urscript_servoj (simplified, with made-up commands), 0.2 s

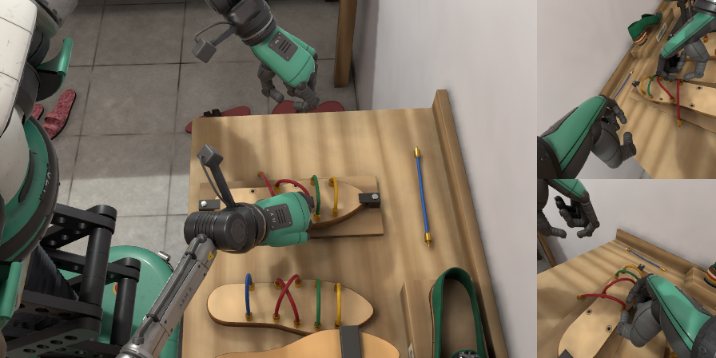R joints 126 49 -113 121 74 -40 73, 500 -21 919, -9 38 -92, 96 28 2, 7, tips 17 31 106, 18 62 107, 6 43 74, -10 40 65, -22 39 59. L joints 123 62 -95 117 86 -64 30, 519 147 987, 2 1 -100, -87 49 -1, 7, tips 17 -31 106, 18 -63 108, 7 -43 74, -10 -40 66, -22 -39 60. Torso joints 168. Base. Camera 511 -521 1813, -3 54 -84, 100 0 -3
right: servoj([2.2027, 0.8609, -1.9704, 2.1109, 1.2995, -0.7030, 1.2797])
right: rq_move(236)
right: set_thumb([0.017, 0.031, 0.106])
right: set_index([0.018, 0.062, 0.107])
right: set_middle([0.006, 0.043, 0.074])
right: set_ring([-0.010, 0.040, 0.065])
right: set_little([-0.022, 0.039, 0.059])
left: servoj([2.1442, 1.0746, -1.6498, 2.0479, 1.5015, -1.1215, 0.5189])
left: rq_move(236)
left: set_thumb([0.017, -0.031, 0.106])
left: set_index([0.018, -0.063, 0.108])
left: set_middle([0.007, -0.043, 0.074])
left: set_ring([-0.010, -0.040, 0.066])
left: set_little([-0.022, -0.039, 0.060])
set_torso([0.168])
set_base([0.000, 0.000, 0.0000])

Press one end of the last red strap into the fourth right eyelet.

right: servoj([2.2124, 0.8816, -1.9644, 2.0988, 1.3452, -0.7074, 1.2287])
right: rq_move(229)
right: set_thumb([0.017, 0.030, 0.106])
right: set_index([0.016, 0.069, 0.109])
right: set_ring([-0.010, 0.040, 0.066])
right: set_little([-0.021, 0.040, 0.059])
left: servoj([2.1584, 1.0183, -1.6829, 2.1605, 1.2992, -1.2191, 0.8924])
left: set_middle([0.006, -0.043, 0.074])
left: set_little([-0.021, -0.039, 0.060])
